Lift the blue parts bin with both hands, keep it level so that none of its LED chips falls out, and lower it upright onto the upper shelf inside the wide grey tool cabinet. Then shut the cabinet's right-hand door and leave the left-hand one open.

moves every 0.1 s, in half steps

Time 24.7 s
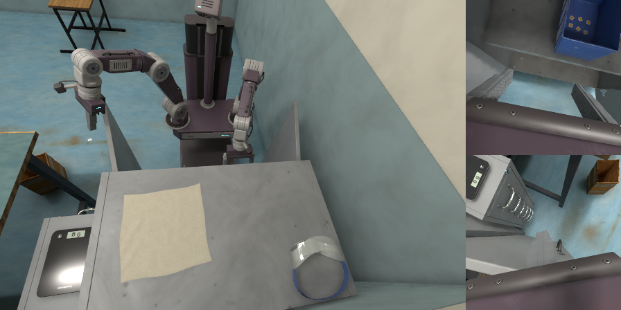C559 R391679370476593473426500568000e445645430 L543725355506591459401500485110e548645443

hold
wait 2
R519498503500496500500
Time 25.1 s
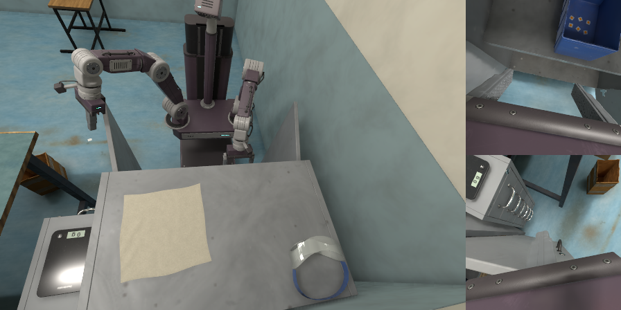C559 R391679370476593473426500568000e446645430 L543725355506591459401500485110e548645443

R542498507502492500500
R564498509502486500500
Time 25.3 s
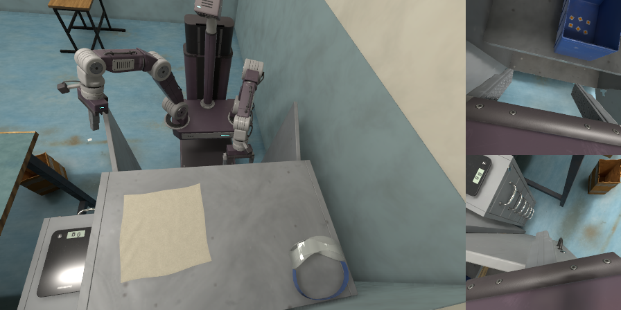C559 R393679370476593473425500566000e448645432 L543725355507591459401500485110e548645443

R579500509502482498500
R592502507500476498500
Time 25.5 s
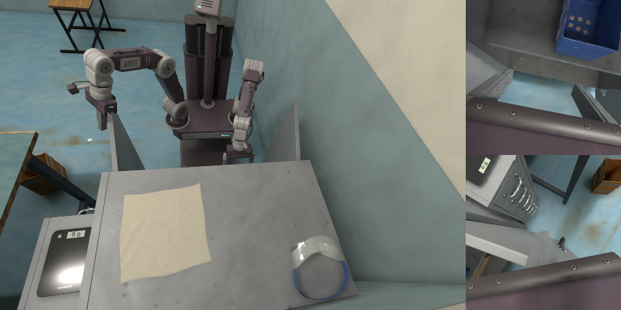C559 R403680372478594472421500561000e452644436 L543725355507591459401500485110e548645443

R598500504500474498500
R599498498500472500500
